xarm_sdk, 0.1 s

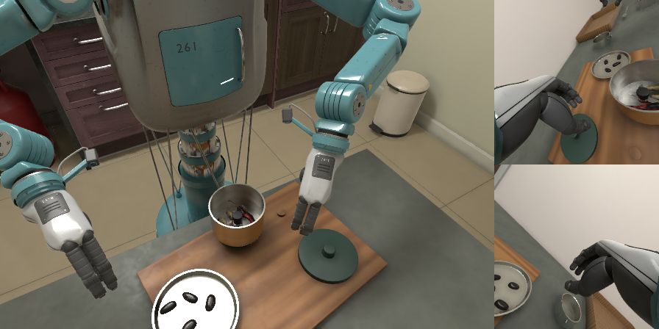R 534 -335 194, 48 9 -87, 86 15 49, 23, tips 15 28 124, 23 66 125, 6 66 126. L 535 14 123, -6 -11 -99, -78 63 -2, 38, tips 15 -20 125, 23 -73 125, 6 -73 125. Base. Camera 818 -258 633, -62 34 -70, 47 88 0
right.set_servo_cartesian([533.5, -335.3, 194.4, 150.5, -0.1, 99.8])
right.set_gripper_position(201)
right.move_thumb(14.7, 28.1, 124.4)
right.move_index(23.3, 65.9, 125.1)
right.move_middle(6.4, 65.6, 125.5)
left.set_servo_cartesian([534.6, 14.4, 123.3, -178.6, -7.0, -129.1])
left.set_gripper_position(335)
left.move_thumb(14.8, -20.5, 124.6)
left.move_index(23.4, -73.2, 125.1)
left.move_middle(6.4, -73.5, 125.4)
base.move(0.0, 0.0, 0.0)

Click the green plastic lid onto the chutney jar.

right.set_servo_cartesian([533.5, -335.4, 194.3, 150.6, 0.0, 99.9])
right.set_gripper_position(198)
right.move_thumb(14.9, 28.4, 124.4)
right.move_index(23.3, 66.0, 125.1)
right.move_middle(6.3, 65.4, 125.5)
left.set_servo_cartesian([554.8, 32.7, 108.7, -179.5, -4.1, -121.7])
left.move_thumb(14.9, -20.9, 124.6)
left.move_index(23.4, -72.5, 125.1)
left.move_middle(6.3, -72.8, 125.4)
